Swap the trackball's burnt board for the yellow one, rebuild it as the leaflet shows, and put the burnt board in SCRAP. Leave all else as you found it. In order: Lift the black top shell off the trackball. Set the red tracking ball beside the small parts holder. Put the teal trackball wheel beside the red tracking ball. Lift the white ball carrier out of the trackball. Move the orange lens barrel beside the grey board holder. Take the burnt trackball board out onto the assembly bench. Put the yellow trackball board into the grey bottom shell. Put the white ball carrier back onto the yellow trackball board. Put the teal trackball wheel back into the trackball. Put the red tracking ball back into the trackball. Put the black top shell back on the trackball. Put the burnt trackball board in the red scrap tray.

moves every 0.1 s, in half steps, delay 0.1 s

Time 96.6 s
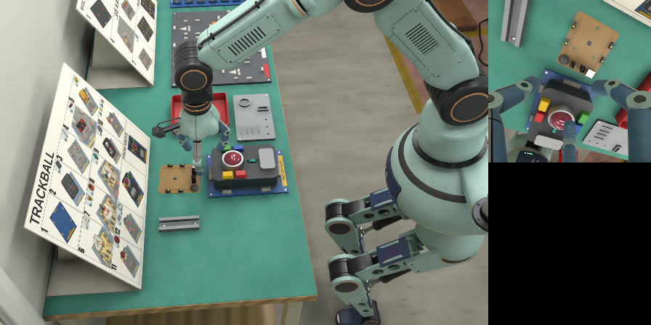C551 R477716434500600500502500600069t500452647i533519647m464521647e552611443

R484540498501496502500t500512500i489494500m511493500
R496532500t500512500i489494500m511493500
R500518500t500513500i495497500m511493500
R500504500t500513500i495497500m506497500
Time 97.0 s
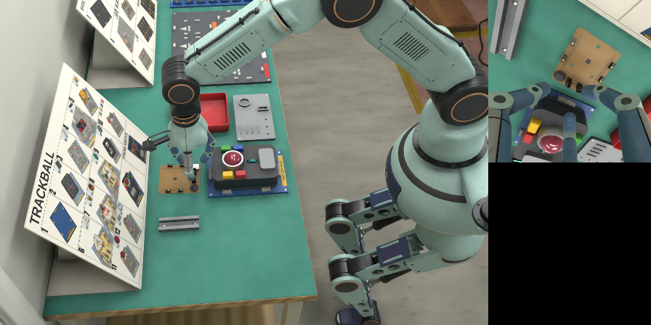C551 R472725434500600500497500600037t500468647i519511647m478512647e546618443

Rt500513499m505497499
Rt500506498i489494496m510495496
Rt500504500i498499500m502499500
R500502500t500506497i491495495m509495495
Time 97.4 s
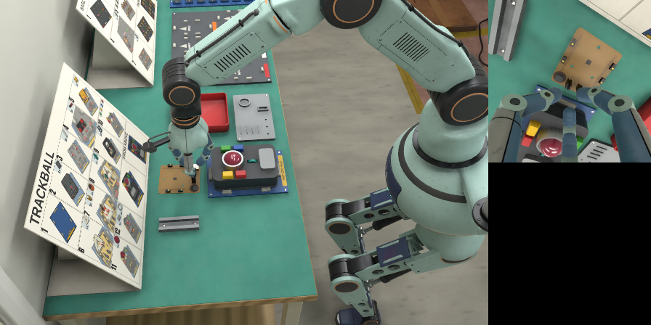C551 R472725434500600500497500600020t500481646i515508647m485509646e546618443

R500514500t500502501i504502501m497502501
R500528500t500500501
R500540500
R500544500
